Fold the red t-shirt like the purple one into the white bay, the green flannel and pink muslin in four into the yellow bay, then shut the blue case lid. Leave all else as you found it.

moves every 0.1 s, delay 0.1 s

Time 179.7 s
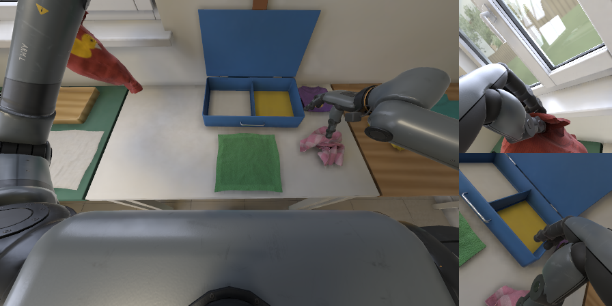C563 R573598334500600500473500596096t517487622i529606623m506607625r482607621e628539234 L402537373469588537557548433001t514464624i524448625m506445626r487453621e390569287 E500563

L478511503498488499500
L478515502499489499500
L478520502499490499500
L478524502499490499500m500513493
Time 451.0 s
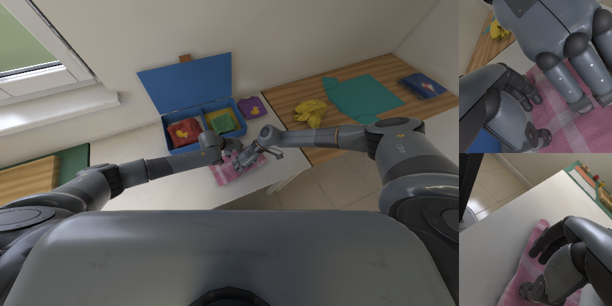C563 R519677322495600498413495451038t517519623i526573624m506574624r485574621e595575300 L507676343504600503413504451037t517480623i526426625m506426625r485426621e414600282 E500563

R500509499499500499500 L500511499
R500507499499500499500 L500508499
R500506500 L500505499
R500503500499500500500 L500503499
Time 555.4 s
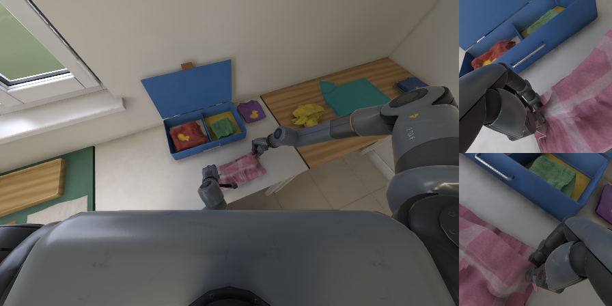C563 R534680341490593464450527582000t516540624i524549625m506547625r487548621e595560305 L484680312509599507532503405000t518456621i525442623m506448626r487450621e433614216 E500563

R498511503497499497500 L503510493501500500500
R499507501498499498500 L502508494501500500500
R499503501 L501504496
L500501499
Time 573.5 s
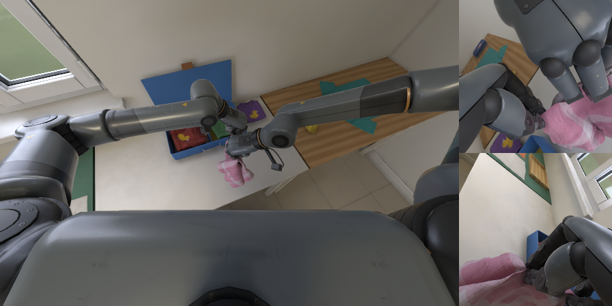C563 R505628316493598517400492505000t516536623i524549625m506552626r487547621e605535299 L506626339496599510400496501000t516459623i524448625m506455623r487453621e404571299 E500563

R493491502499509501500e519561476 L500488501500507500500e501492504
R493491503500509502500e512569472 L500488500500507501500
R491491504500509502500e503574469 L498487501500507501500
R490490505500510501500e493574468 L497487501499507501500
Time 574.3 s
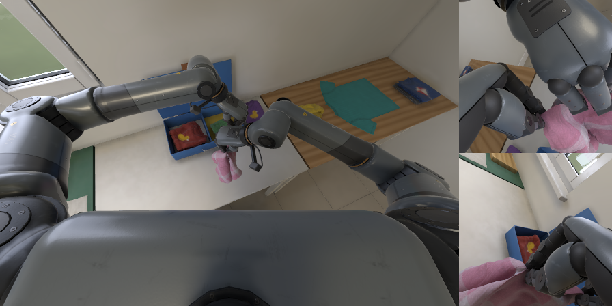C563 R496620319494599515407489536000t516536623i524549624m506553626r487547621e604591276 L505614340496600509403494525000t516459623i524448625m506455623r487453621e405563303 E500563

R493495503500505501500e480521489 L499493500499504501500
hold
R499499500
R500499499501500500500 L500500500500500500500
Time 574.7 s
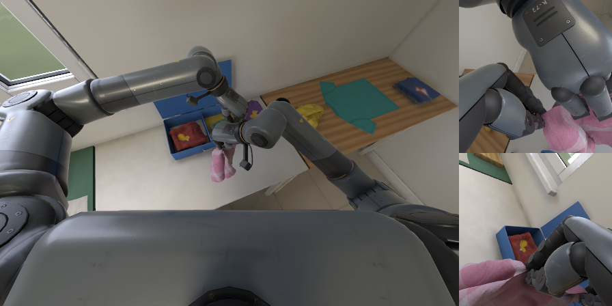C563 R494618321494599515411487544000t516536623i524549624m506553626r487547621e595602270 L504611340496600509406493532000t515459623i524449625m506455624r487453621e406561305 E500563

L500500499
L500500499
hold
hold
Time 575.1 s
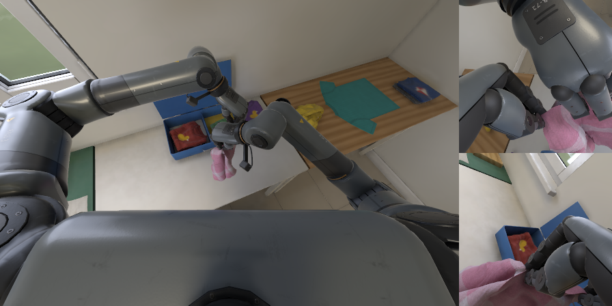C563 R494618321494598516411487544000t516536623i524549624m506553626r487547621e595602270 L504611340496600509406493532000t515459623i524449625m506455624r487453621e406561305 E500563

hold
hold
R500500500t505529487i499483492m500490494r500502500
Rt503515494i500497498m500500497r499510501
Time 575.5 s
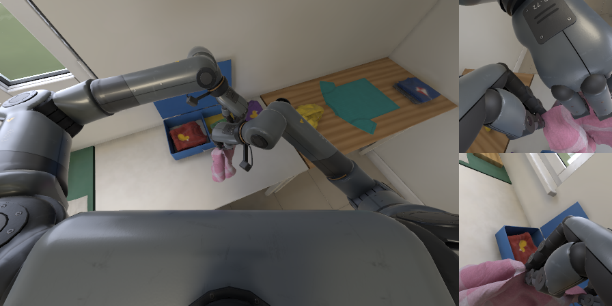C563 R494618321494598516411487544000t516536623i524549624m506553626r487547621e595602270 L504611340496600509406493532000t515459623i524449625m506455624r487453621e406561304 E500563

Rt501496500i501514501m500514500r499515501
Rt501487501i501515500m500513500r498517500
Rt501483501i502519500m500514500r499511499
Rt500488501r499508499
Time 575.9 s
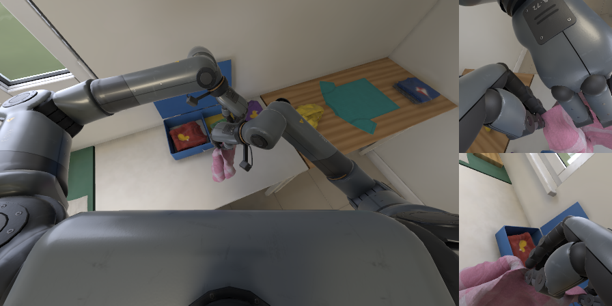C563 R494618321494598516411487544010t517534623i525558625m506563625r486561622e595602270 L504611340496600509406493532000t515459623i524449625m506455624r487453621e406561305 E500563

Rt500496500i501506500r499506500
hold
Rr500502500
hold
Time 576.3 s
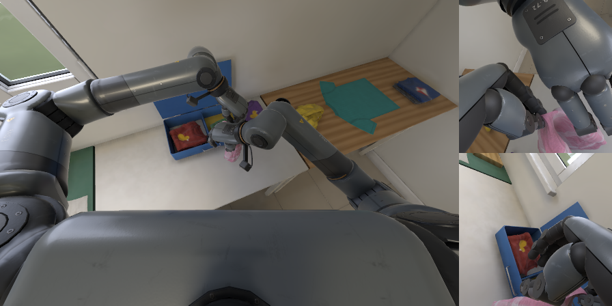C563 R494618321494598516411487544031t517523624i526570625m506570624r485570621e595602270 L504611340496600509406493532000t515459623i524449625m506455624r487453621e406561305 E500563

hold
hold
hold
hold
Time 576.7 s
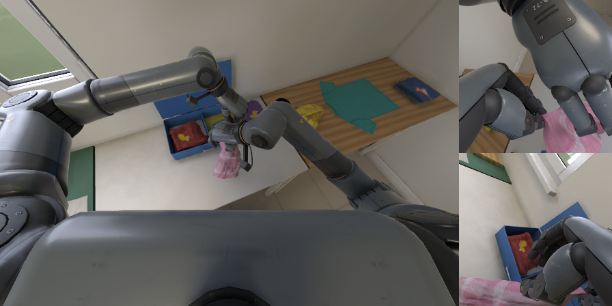C563 R494618321494598516411487544030t517523624i526570625m506570624r485570621e595602270 L504611340496600509406493532000t515459623i524449625m506455624r487453621e406561305 E500563

hold
hold
hold
hold
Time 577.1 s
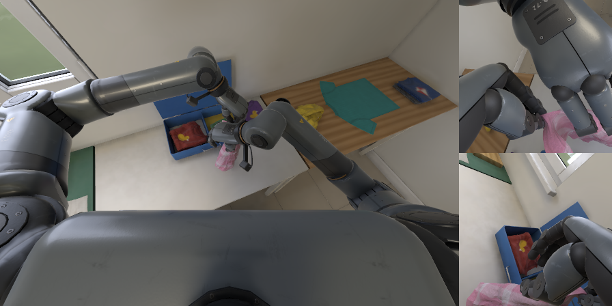C563 R494618321494598516411487544030t517523624i526570625m506570624r485570621e595602270 L504611340496600509406493532000t515459623i524449625m506455624r487453621e406561305 E500563

hold
hold
hold
hold
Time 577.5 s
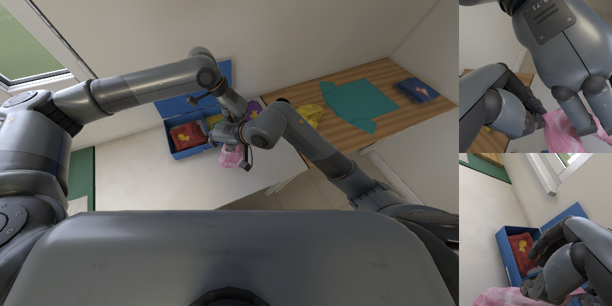C563 R494618321494598516411487544030t517523624i526570625m506570624r485570621e595602270 L504611340496600509406493532000t515459623i524449625m506455624r487453621e406561305 E500563

R506500498497501501500t500499500i500501500m500501500r500501500e500506489
R514500495494501503500t500494500i501506500m500506500r499507500e500511477
R522500492491501506500t500488500i501512500m500512500r499511500e504510469
R527500492489502507500t500484500i502516500m500516500r499516500e510503469
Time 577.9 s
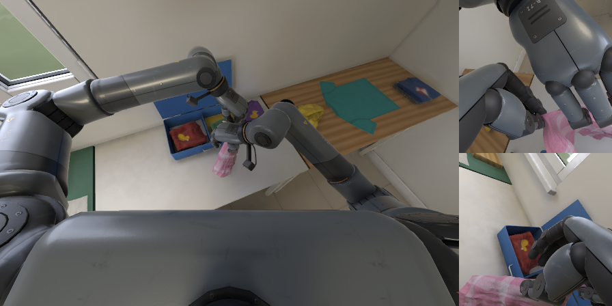C563 R497618320492599512412487546033t517522624i526572625m506572625r485572621e595604265 L504611340496600509406493532000t515459623i524449625m506455624r487453621e406561304 E500563

R529501494488503507500t500482500i502517500m500518500r498517500
R529502499488502507500t500485500i501514500m500514500r499514500
R526503505488502507500
R525503509487502507500
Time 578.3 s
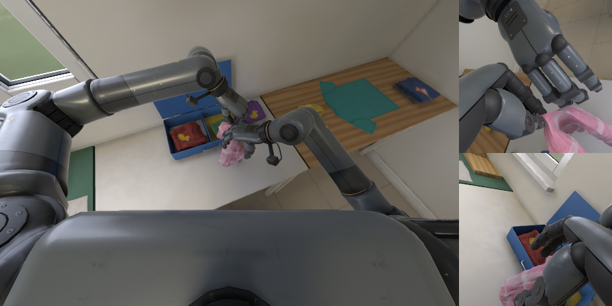C563 R508618317481598495415486551073t517502624i528591625m506592625r483592621e599604254 L504611340496600509406493532000t515459623i524449625m506455624r487453621e405561305 E500563

R525505512487502507500
R526507514487503507500 L500500499t504475489i499517492m500505497
R527509515487503507500 L500500498t503481493i499514494m500503498
R527510515488502507500 L500499498m500504498
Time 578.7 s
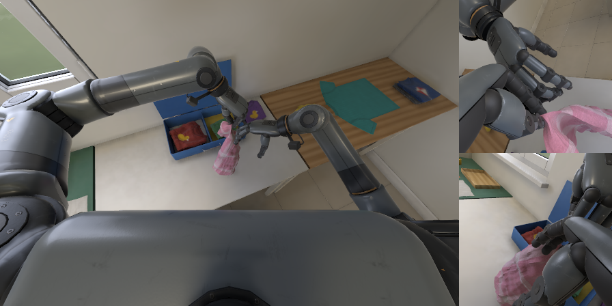C563 R519620321469592477419487556080t517498624i528595625m506595625r483595621e601603251 L504611340496600509406493532000t515459623i524448625m506454624r487453621e406561304 E500563

R526511515488502507500 L499499498t504480492i499515494
R524512515487502507500
R521512514487502507500 L500500498t504479491
R519511513488502507500 L500500498i499516493
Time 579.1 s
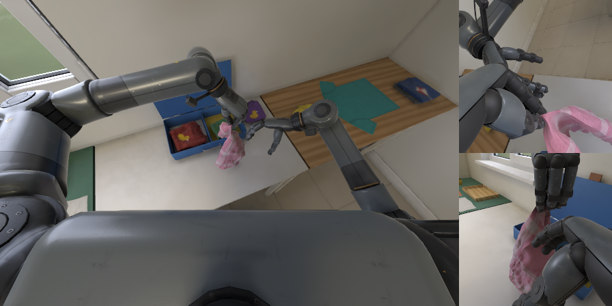C563 R531624327458582461422489561080t517498624i528595625m506595625r483595621e600604253 L504611339496600509406493532000t515459624i524448625m506453624r487453621e405561304 E500563

R516510515489503507500 L499499498t504478491m500506497
R512509518489502506500 L499499498t504477490
R509510521489502505500 L499500497i499517493
R508510524490502506500 L499500497t504476490
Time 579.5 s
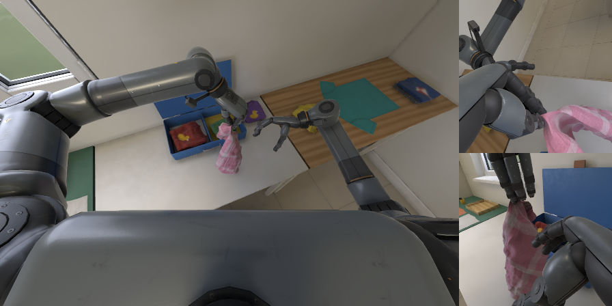C563 R537628334448569449425492565080t517498624i528595625m506595625r483595621e598604260 L504610338496600509406493532000t515459624i524448625m506454624r487453621e405561304 E500563

R505509527490502506500 L500500497
R502509530490502505500 L500499497t505475489i499517493
R500510532490502506500 L499499497t505474488i499518492
R499510531490502506500 L499500497t505473488m500506496
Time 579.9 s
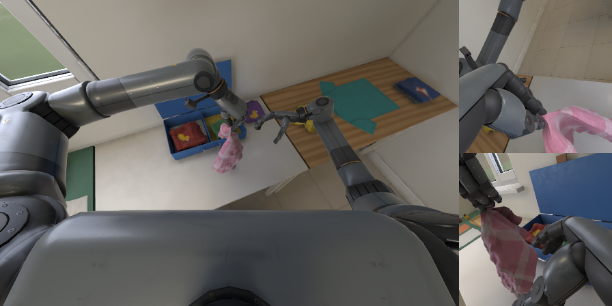C563 R540632345441554440427496569080t517498624i528595625m506595625r483595621e592602273 L503610337496600509406493532000t515460624i524449625m506454624r487453621e404561303 E500563

R498507526492502504500 L499500497
R497505519494502502500 Lt505472487m500507496
R499503509497501501500 Li498519491
R500501502
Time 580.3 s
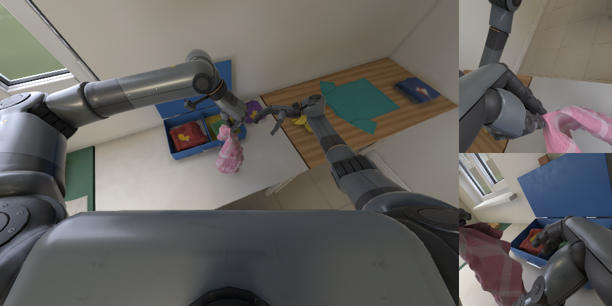C563 R539635357436542436429500571080t517498624i528595625m506595625r483595621e584598288 L503610336496600509406493532000t515459624i524449625m506454624r487453621e403561303 E500563

Lt505471486i498520491
hold
Lt505470486
Lt506470485i498521490m500508496
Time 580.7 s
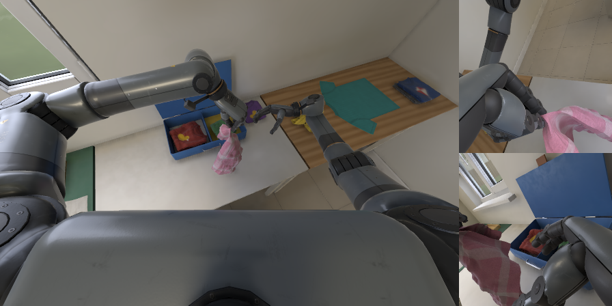C563 R538635357436541436429500571080t517498624i528595625m506595625r483595621e583597289 L503610336496600509406493532000t515459624i524449625m506454624r487453621e403561303 E500563

Lt506469485
hold
hold
hold
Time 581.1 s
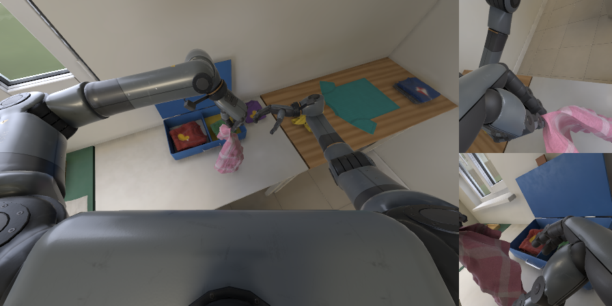C563 R538635357436541436429500571080t517498624i528595625m506595625r483595621e583597289 L503610336496600509406493532000t515459624i524448625m506454624r487453621e403561303 E500563

hold
hold
hold
hold
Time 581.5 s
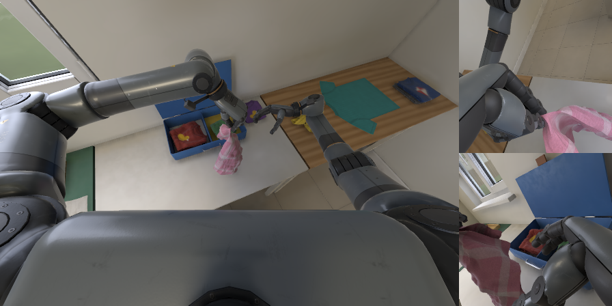C563 R538635357436541436429500571080t517498624i528595625m506595625r483595621e583597289 L503610336496600509406493532000t515459624i524448625m506454624r487453621e403561303 E500563

hold
hold
hold
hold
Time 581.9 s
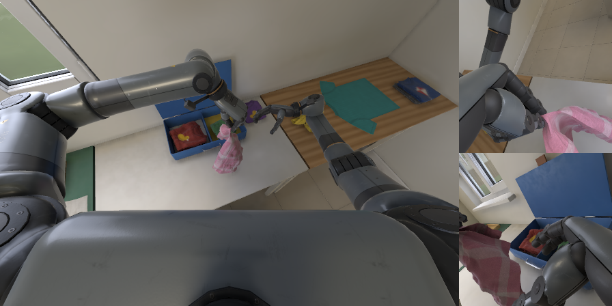C563 R538635357436541436429500571080t517498624i528595625m506595625r483595621e583597289 L503610336496600509406493532000t515459624i524448625m506454624r487453621e403561303 E500563

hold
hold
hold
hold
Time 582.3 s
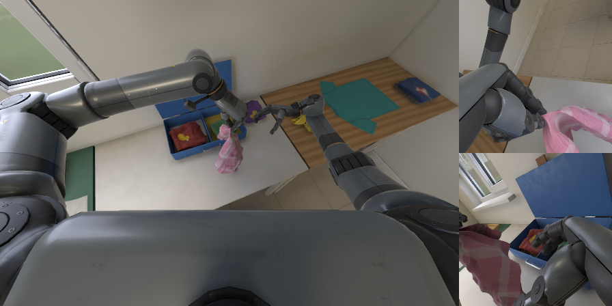C563 R538635357436541436429500571080t517498624i528595625m506595625r483595621e583597289 L503610336496600509406493532000t515459624i524448625m506454624r487453621e403561303 E500563

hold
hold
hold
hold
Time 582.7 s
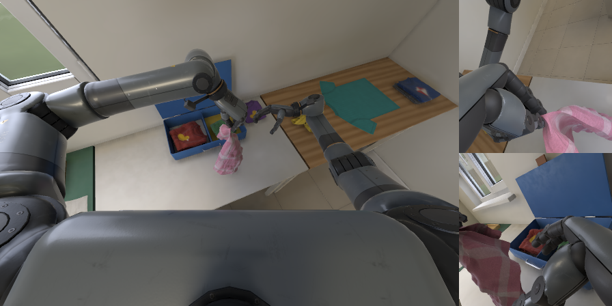C563 R538635357436541436429500571080t517498624i528595625m506595625r483595621e583597289 L503610336496600509406493532000t515459624i524448625m506454624r487453621e403561303 E500563

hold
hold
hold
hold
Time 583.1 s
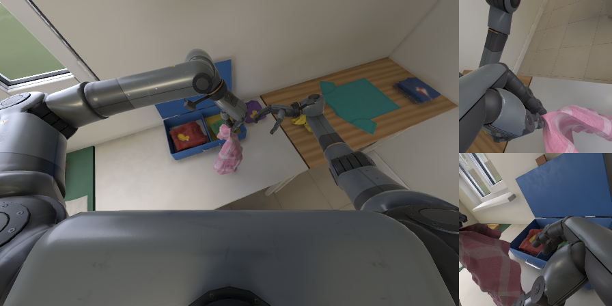C563 R538635357436541436429500571080t517498624i528595625m506595625r483595621e583597289 L503610336496600509406493532000t515459624i524448625m506454624r487453621e403561303 E500563

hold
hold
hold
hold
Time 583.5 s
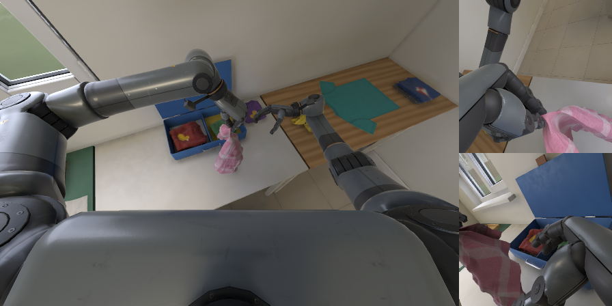C563 R538635357436541436429500571080t517498624i528595625m506595625r483595621e583597289 L503610336496600509406493532000t515459624i524448625m506454624r487453621e403561303 E500563

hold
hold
R497499500500499500500 L499499498
R494497500501498499500 L499499496
R491495501502496499500 L498498495500501500500
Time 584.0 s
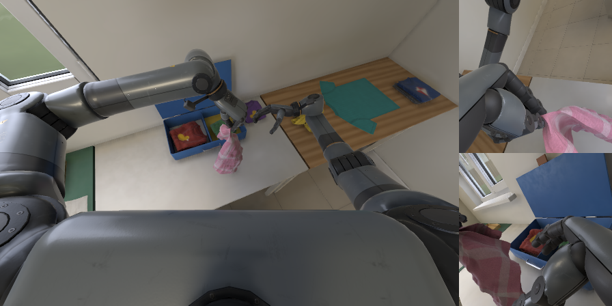C563 R538635357436541435429500570080t517498624i528595625m506595625r483595621e583597289 L503610335496600509406493532000t515459624i524448625m506454624r487453621e403561303 E500563

R489494501502495499500 L497498494
R488493501502495498500 L497498493500501500500
R487492501502495498500 L497498493
R488493501502495499500 L497498493
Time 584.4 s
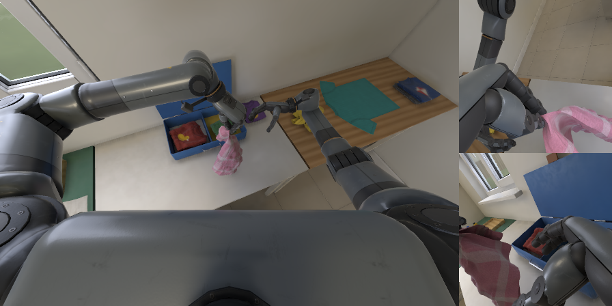C563 R533632358442545432424500565080t517498624i528595625m506595625r483595621e582596291 L502609333496599509406493534000t515459624i524448625m506454624r487453621e402561302 E500563

R488493501503495499500 L497498493500501500500
R488493501503495498500 L497498493
R487493501502495498500 L498498493500501500500
R487493501502495498500 L498498493
